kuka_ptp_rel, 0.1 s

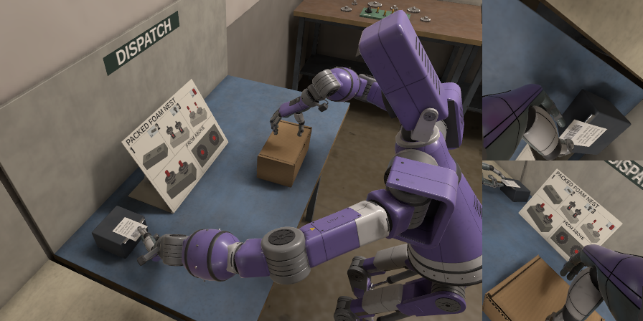R joints 92 48 -52 128 58 -92 50, 473 -121 1037, 0 0 -100, 96 29 0, 67, tips 15 6 125, 21 88 126, 5 89 125, -13 89 122. L joints 113 56 -113 55 -31 28 -56, 708 419 939, 93 -36 -6, 7 0 100, 12, tips 15 -28 124, 15 -66 125, 6 -44 74, -10 -40 66. Torso joints 424. Base. Camera 140 880 1840, 34 -66 -67, -89 -46 0

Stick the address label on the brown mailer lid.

R: PTP_REL {A1 0.01, A2 0.01, A3 0.01, A4 0.09, A5 0.01, A6 -0.05, A7 0.06}
R: GRIP(67.2)
L: PTP_REL {A1 -0.04, A2 -0.04, A3 0.07, A4 -0.13, A5 0.05, A6 0.06, A7 -0.08}
